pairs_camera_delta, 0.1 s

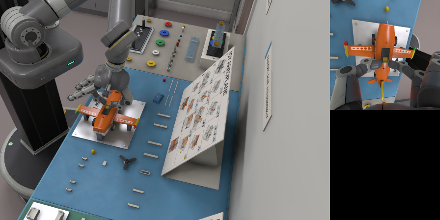R -200 -20 1057, -24 67 70, -96 -29 -5, 15, tips 0 -20 158, 30 123 159, 0 18 160, -30 120 161. Base. Camera 887, 7 -66 -75

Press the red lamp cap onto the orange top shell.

position x=+0 y=-3 z=-4 grip=-1 thumb thumb_x=+0 thumb_y=+0 thumb_z=+0 index index_x=+0 index_y=+1 index_z=-1 middle middle_x=+0 middle_y=-1 middle_z=+0 ring ring_x=+0 ring_y=+4 ring_z=-3 | base forward=+0 left=+0 turn_left=+0.0
